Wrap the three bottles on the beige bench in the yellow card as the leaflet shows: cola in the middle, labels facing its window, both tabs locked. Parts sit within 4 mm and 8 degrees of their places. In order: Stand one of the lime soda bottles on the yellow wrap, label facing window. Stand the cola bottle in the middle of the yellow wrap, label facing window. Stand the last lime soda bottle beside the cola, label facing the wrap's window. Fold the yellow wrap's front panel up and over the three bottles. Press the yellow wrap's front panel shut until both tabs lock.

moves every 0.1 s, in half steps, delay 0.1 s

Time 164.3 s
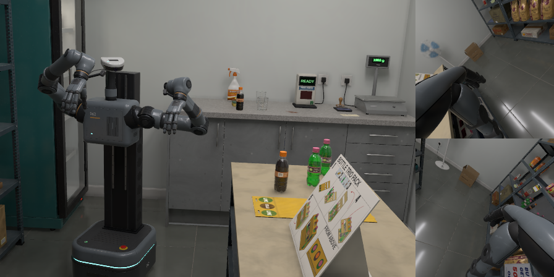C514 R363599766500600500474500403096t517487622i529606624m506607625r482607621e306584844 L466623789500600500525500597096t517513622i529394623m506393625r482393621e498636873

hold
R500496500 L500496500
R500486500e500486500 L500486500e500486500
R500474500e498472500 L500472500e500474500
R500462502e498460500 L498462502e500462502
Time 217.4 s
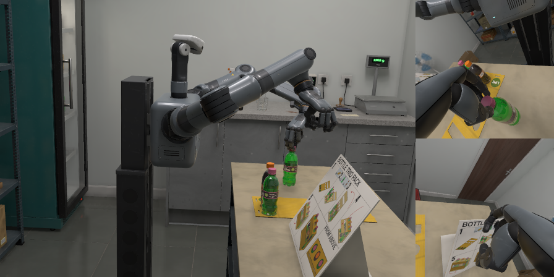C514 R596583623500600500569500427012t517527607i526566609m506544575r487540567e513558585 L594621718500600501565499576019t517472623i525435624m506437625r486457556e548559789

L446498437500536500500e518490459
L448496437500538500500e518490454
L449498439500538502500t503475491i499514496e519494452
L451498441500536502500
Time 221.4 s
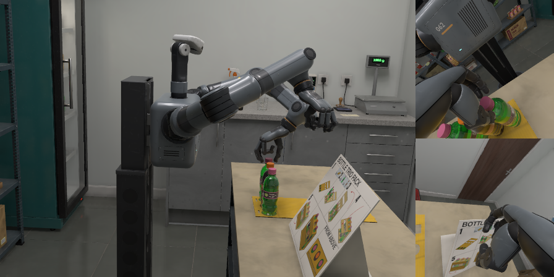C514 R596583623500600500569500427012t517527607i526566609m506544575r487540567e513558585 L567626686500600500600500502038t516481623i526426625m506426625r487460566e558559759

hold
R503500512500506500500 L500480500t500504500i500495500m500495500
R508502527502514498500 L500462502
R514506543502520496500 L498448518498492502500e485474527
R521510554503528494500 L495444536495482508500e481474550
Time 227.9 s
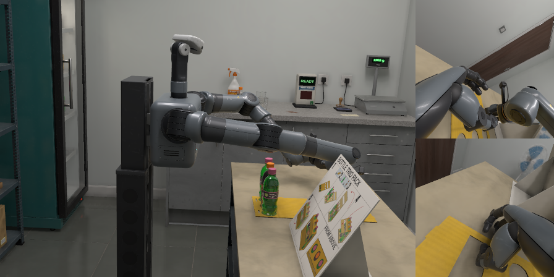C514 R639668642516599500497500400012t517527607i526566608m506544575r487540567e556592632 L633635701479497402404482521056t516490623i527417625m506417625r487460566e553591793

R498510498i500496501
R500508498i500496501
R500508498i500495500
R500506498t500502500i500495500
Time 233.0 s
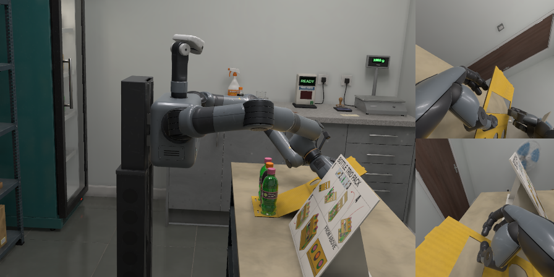C514 R629635643571570498496500400003t517531608i525557610m506545564r486543556e545569608 L632635691479497402404483521056t516490623i527417625m506417625r487460566e554593790

Rt501505498i500494497 L492488499
Rt500502499i500498499
Rt500499500i500501500
Rt500498500i500502500
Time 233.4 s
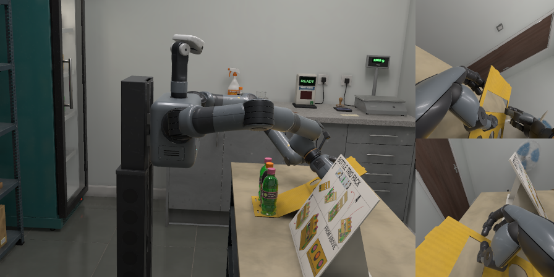C514 R629635643571570497496500400003t518531608i525557610m506545564r486543556e545569608 L630633691479497402404483521056t516490623i527417625m506417625r487460566e553592791

Rt500497500i500503500 L498500500
Rt500493501i501509500m500499505r500499504
Rt500494500i501509500m500500506r500498506
Rt500497500m500500506r500498507
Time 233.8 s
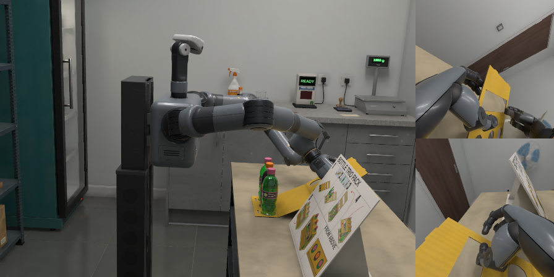C514 R629635643571570497496500400011t517526608i525563610m506544566r487542559e545569608 L630633691479497402404483521056t516490623i527416625m506417625r487460566e553592791

Ri500503499m500500506r500499506
hold
Rm500499504r500500502
Rr500500501
Rm500500501r500500501
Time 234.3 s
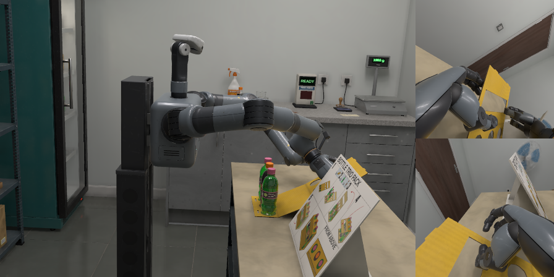C514 R629635643571570497496500400015t517525608i526568609m506544574r487540566e545569608 L630633691479497402404483521056t516490623i527416625m506417625r487460566e553592791

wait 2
R490490501
R478478500500498502500
R464462501499498506500
R452452500499496510500
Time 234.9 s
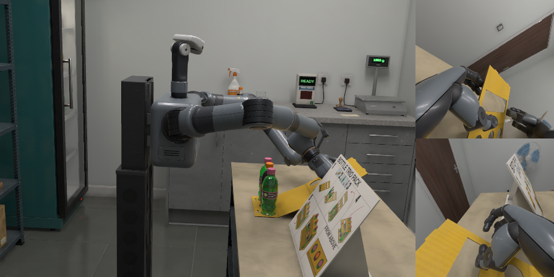C514 R627633643571570498497500400015t517525608i526568609m506544575r487540567e543567607 L630633691479497402404483521056t516490623i527416625m506417625r487460566e553592791

R444440499496492518500 L498496500i500501499
R440436496496488526500 L496494500500500498500
R444440493495488532500 L496490500498500496500
R451448489495488534500 L494490499499498494500i500501500
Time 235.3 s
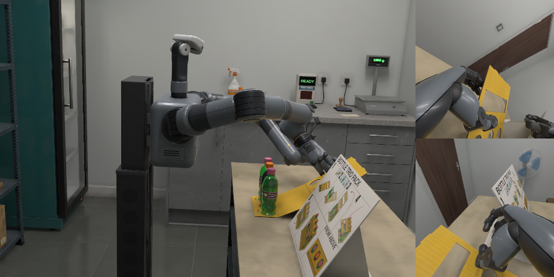C514 R615621643562579500503498400015t517525608i526568609m506544575r487540567e536560601 L630633691479497402404483521056t516490623i527416624m506417625r487460566e553592791

R457456484495486534500 L490484501499498486500
R460460480495486534500 L482476502500500476500i500501501
R460462472495486534500 L474468502499500468500
R461462464495486532500 L468464501500500462500
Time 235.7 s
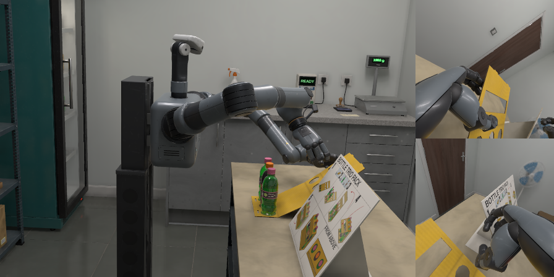C514 R605612640541591503513497401015t517525608i526568609m506544575r487540567e528555596 L628630691479499402402494521056t516490623i527416624m506417625r487460566e552593794

R460464454495486532500 L466464501500500460500
R459466442495488532500 L464464501498502460500e486502517
R458470430495488530500 L464468501498502462500e486500517
R457474420496490526500e441504468 L462470500498500462500e486502517
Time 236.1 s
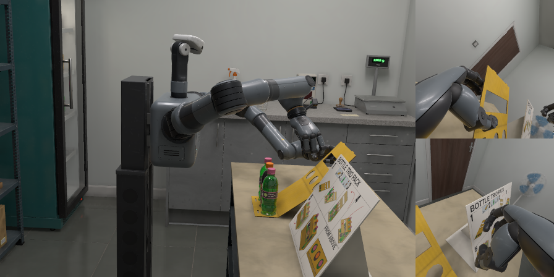C514 R595604630517598503524499403015t517525608i526568609m506544575r487540567e519554590 L621622691480504402405522521056t516490623i527416625m506417625r487460566e548594799

R458476412496492520500e437506468 L460470500500500462500
R462478412497494514500 L460470500500500460500
R469486423497496510500 L460474500498502460500
R478490438 L462478500498502462500
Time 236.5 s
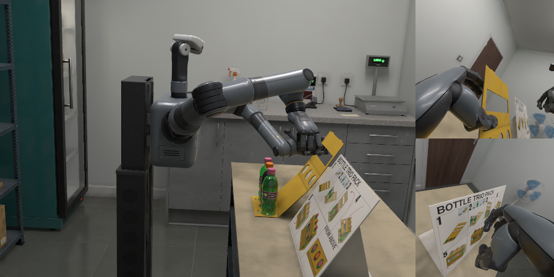C514 R586599612502600501530501405015t517525608i526568609m506544575r487540567e505555583 L613616691482509402415549520056t516490623i527416625m506417625r487460566e545594803

R486494457 L462478500500500462500
R490496473 L460478500500500462500
R493498487 L456478502498502462500
L452480502498502462500
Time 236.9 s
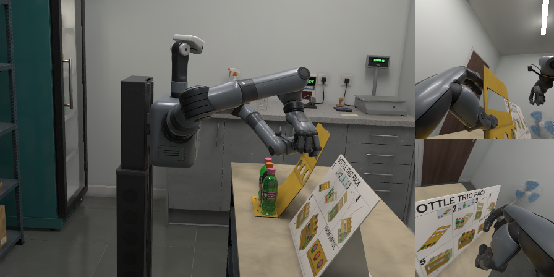C514 R582598602500600501531501405015t517525608i526568609m506544575r487540567e497558580 L604611691485513402433571520056t516490623i527417625m506417625r487460566e542595806

R500500500 L448482501500502462500
L447484503500500462500
L446486501498500460500
L446490501498502460500i500503499e489496509
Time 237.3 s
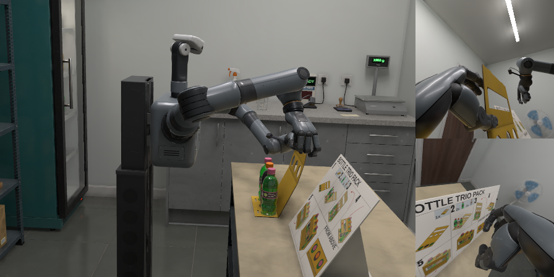C514 R581598601500600501531501405015t517525608i526568609m506544575r487540567e497558580 L594607692489516402456588519056t517490624i527416625m506417625r487460566e539595809

L448494501500502462500t500501500e489494509
R500500500 L450498501500502462500t499501500e489498509
L449500503498500460500e489500509
L452502502498500460500i500503500
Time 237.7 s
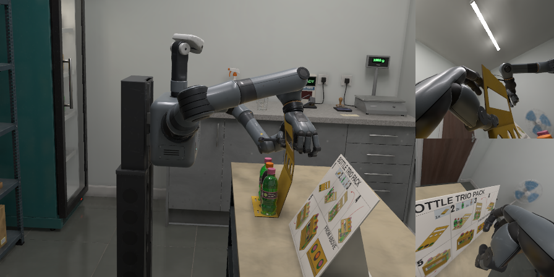C514 R581598601500600501531501405015t517525608i526568609m506544575r487540567e497558580 L582605692493517402483597518057t518490624i527416624m506417625r487460566e536595811

L452506502500502462500t498501500
L451510503500502462500i500504501
L452512502500502460500t497501500
L454514502500500460500
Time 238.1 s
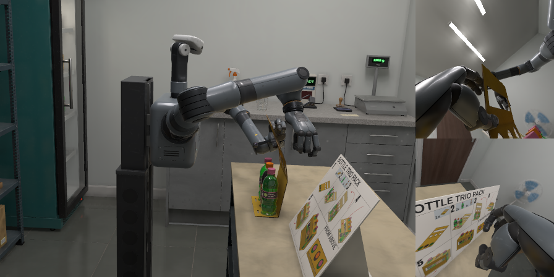C514 R581598601500600501531501405015t517525608i526568609m506544575r487540567e497558580 L572606693498517401512598517057t518490624i527415624m506417625r487460566e533595813

L456518502500500460500
L456520502500502460500i500504500
L460522502500502460500i500504500
L462524500500500460500e494498503
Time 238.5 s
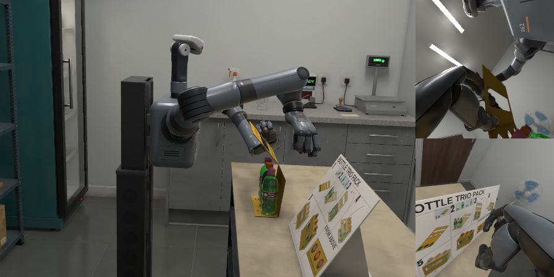C514 R581598601500600501531501405015t517525608i526568609m506544575r487540567e497558580 L562609693503516401540590515057t517491624i527416625m506417625r487460566e530595815

L464526501500500460500t498500500e496494504
L466528503500500460500t498499500
L468528501502502460500
L470528501502502460500
